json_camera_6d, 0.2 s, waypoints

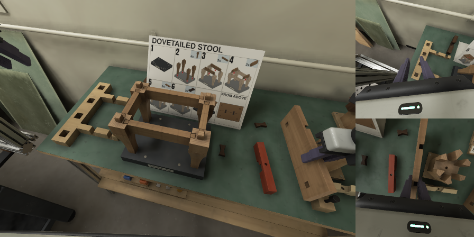R 395 119 477, 3 45 89, 99 12 -10, 18. L -429 -151 426, -15 7 99, 97 -21 16, 35. Base. Head 2 52. Camera 553, 0 -62 -79
{"right": {"position": [0.395, 0.119, 0.477], "rotation": [0.147, -0.885, 0.441, 0.989, 0.116, -0.097], "gripper": 0.018}, "left": {"position": [-0.429, -0.151, 0.426], "rotation": [-0.215, -0.976, 0.039, 0.965, -0.206, 0.161], "gripper": 0.035}, "base": [0.000, 0.000, 0.000], "head": [0.033, 0.906]}

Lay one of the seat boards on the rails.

{"right": {"position": [0.386, 0.085, 0.447], "rotation": [0.066, -0.896, 0.439, 0.996, 0.035, -0.078], "gripper": 0.000}, "left": {"position": [-0.429, -0.151, 0.426], "rotation": [-0.215, -0.976, 0.039, 0.965, -0.206, 0.160], "gripper": 0.035}, "base": [0.000, 0.000, 0.000], "head": [0.034, 0.905]}
